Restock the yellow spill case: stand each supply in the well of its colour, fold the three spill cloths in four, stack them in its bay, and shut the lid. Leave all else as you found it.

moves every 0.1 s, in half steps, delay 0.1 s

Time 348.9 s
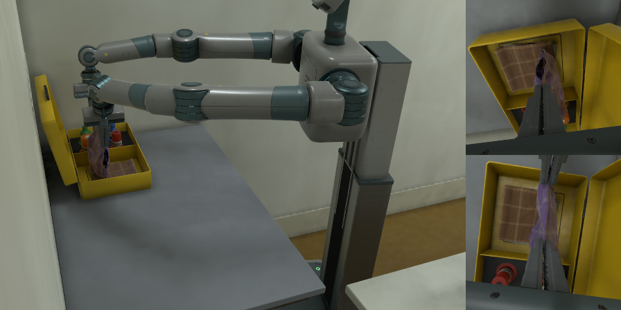C530 R383716666507598481407499464004e463643699 L394715642486592536407500464003e477643574

R538402495 L533402492
R551410490500498500500 L545410487500498498500e511434455
R561422482500492500500 L561422482500492498500e517430437
R572438475500486498500 L578436478500486498500
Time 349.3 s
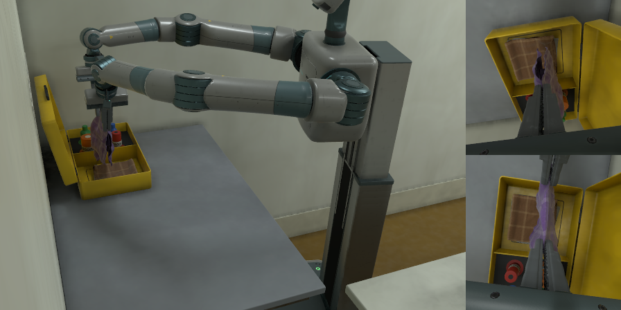C530 R388700665506598481407499463004e464632709 L399699641485592536407499463003e478632567

R581452468500482498500e513464543 L594452473500482498500
R587464464500482498500e513466539 L602464471500482498500
R591474463500480498500 L604472470500482498500
R591478463500480498500 L604476470500482498500
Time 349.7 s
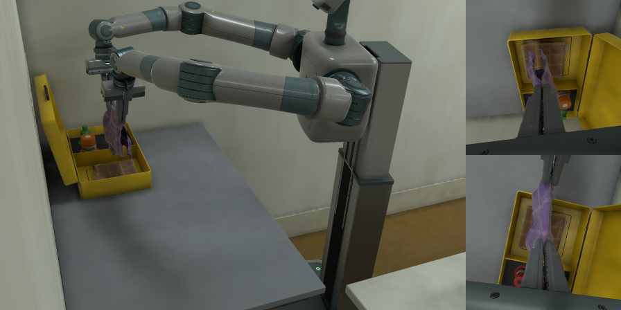C530 R400692660508598482411499455004e466624719 L414692637481592534411499454003e483619553

R591478463500480498500 L604478470500482498500
R591478461498480498500 L604478470500482498500
R591478461498480498500 L604478470500482498500
R591478461500482500500 L604476472500480498500
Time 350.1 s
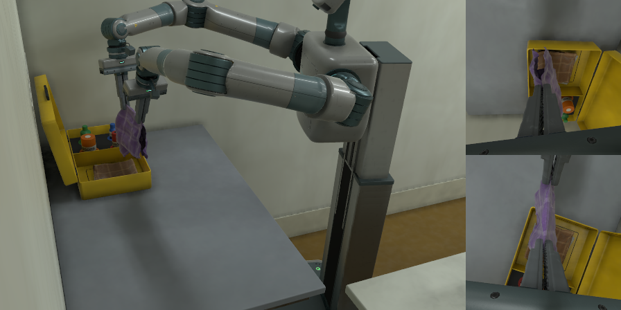C530 R414688654510598483417499445004e469620725 L430688632478592533416499445003e489609541

R591478461500480500500 L604478472500480498500
R585482464500482500500e506482502 L594480475500482498500e536450471
R570484471500486498500 L576484479500486498500
R549490482500490498500 L553488486
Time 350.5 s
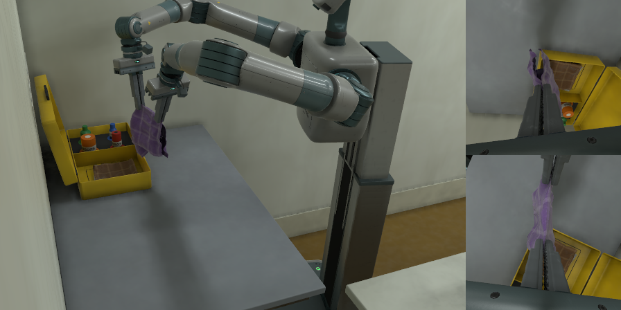C530 R428685648511598484423499437004e470617728 L446685628474592531423500436003e497600533

hold
R512498497 L512496497498498498500
hold
R504498500
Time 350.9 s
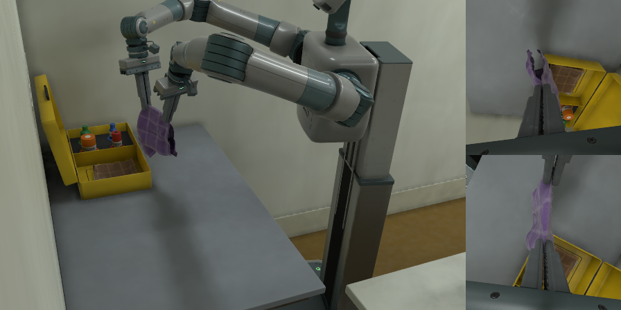C530 R432684646513598484425499434004e471615728 L451684626475592530425500434003e499596531

L504498500
hold
hold
hold
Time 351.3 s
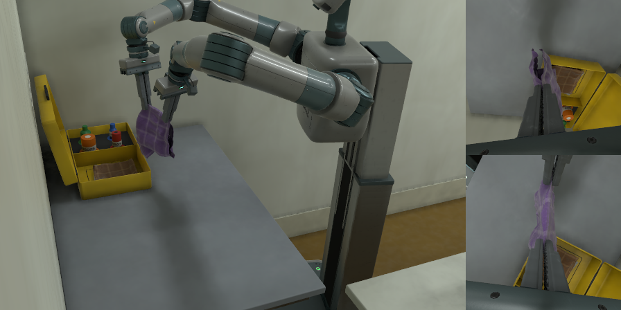C530 R433684646513598484425499434004e471615728 L451684626475592529425500434003e499596532

hold
R502498498 L502500498
hold
L504500496
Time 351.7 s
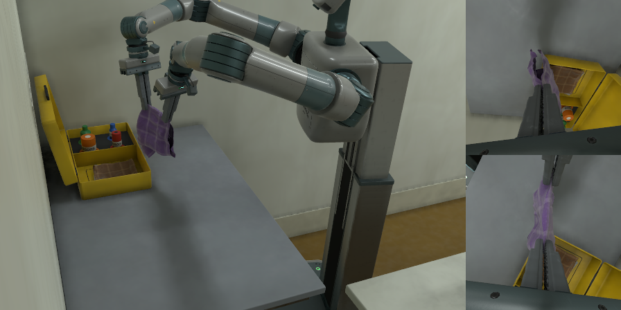C530 R433684646513598484425499434004e471615728 L451684626475592529425500434003e499596532

R502498498
hold
hold
hold
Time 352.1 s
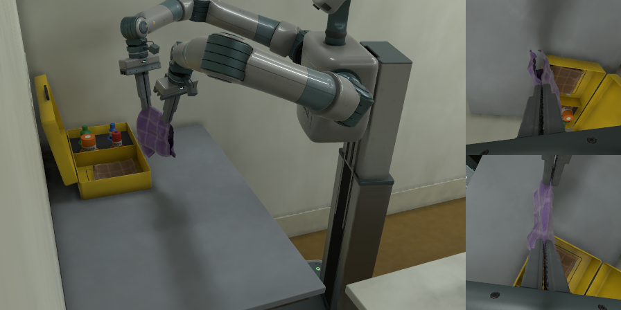C530 R433684646513598484425499434004e471615728 L451684626475592529425500434003e499596531

hold
hold
hold
hold
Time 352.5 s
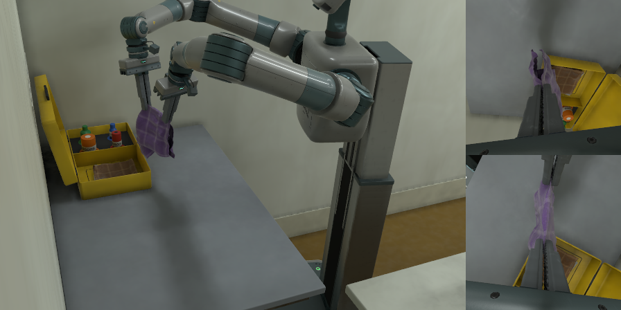C530 R433684646513598484425499434004e471615728 L451684626475592529425500434003e499596531

R508494497500492500500 L512494501500492502500
R513490493500484500500 L522490502500484502500
R519484487500476500500 L536484503500476500500
R525482484500470500500 L544482505500470500500
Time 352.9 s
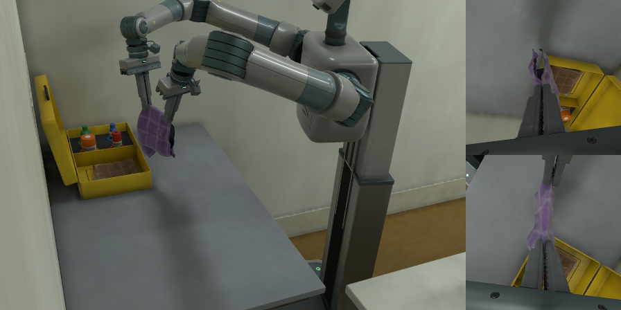C530 R433684645514598485428500430004e471615728 L453683626473592528428500430003e500595532

R527480482500468500500 L548480505500468500500
R527480482500466500500 L548480505498466500500
R528480480500466500500 L546480507498466498500
R528480480500466500500 L546480507500466498500e513454537
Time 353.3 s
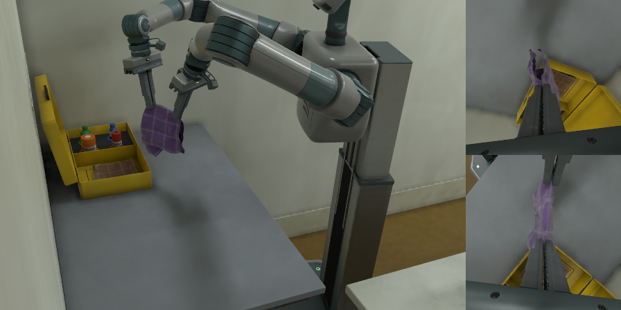C530 R437681642516598488442499419004e470614725 L460680627468592522442500418003e502588535

R530480480500466500500 L546480507500466498500e513456539
R530478478500464500500 L545478509500466500500
R532478478500464500500 L545478509500466500500
R532478478500466500500 L543480509500466500500
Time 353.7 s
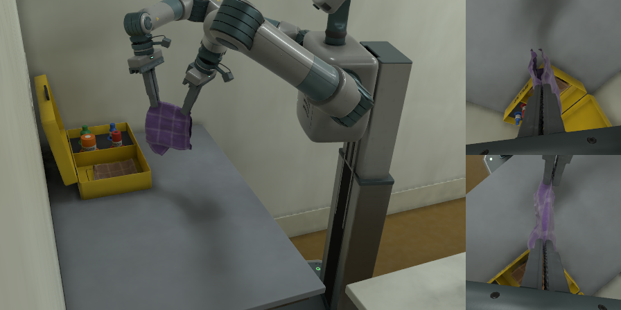C530 R442678639519598491459499409004e469613721 L467677629464592516459500409003e505580541

R532480480500466500500e496490470 L541480509500466500500
R534480478500466500500e498488472 L541482509500466498500
R534480478500466500500 L541480509498464500500
R534480478500466500500 L539480509500466500500
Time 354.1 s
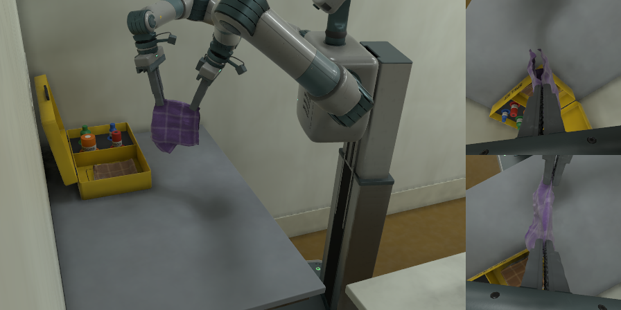C530 R447675636520598495478499402004e469611717 L473674630462592509478500402003e508573549

R530482480500472500500 L533482508500472500500
R523486486500478500500 L526488506500478500500
R515492491 L516492503
hold
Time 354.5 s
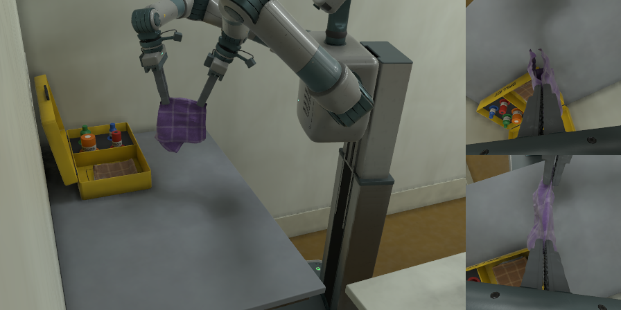C530 R451672633521598498494499400004e469610713 L478671631461592502494500400003e510568556

R504498498500498500500
hold
hold
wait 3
R502498500500500502532
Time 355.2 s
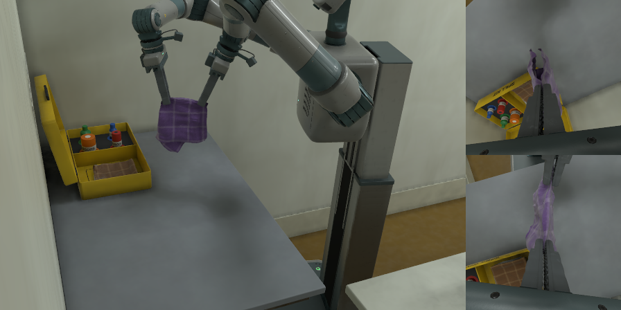C530 R452672632521598498495499400004e469610713 L479671632461592502495500400003e510567557

hold
hold
hold
hold
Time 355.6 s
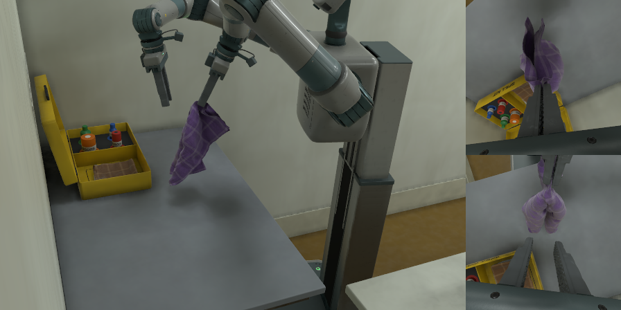C530 R451672632520598498495499400036e469610713 L479671632461592502495500400003e510567557

hold
hold
R480488503500500500540
R458482505500502500540 L502498498500498500500
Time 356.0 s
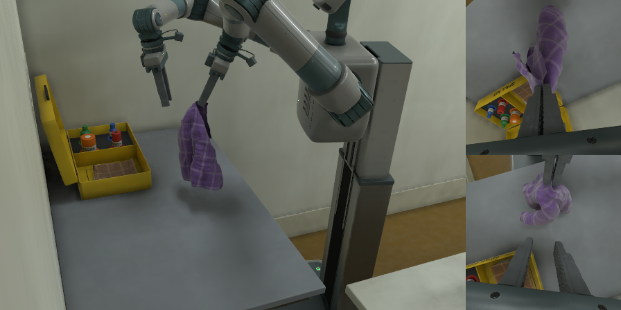C530 R451672632520598498495499400037e469610713 L479671632461592502495500400003e510567557

R446490504502512502540 L501494490502492496500
R450508504502522504524 L499490482502486494500
R456526505504532506500 L498486472505478490500
R457534507504538506500 L496484466505472488500
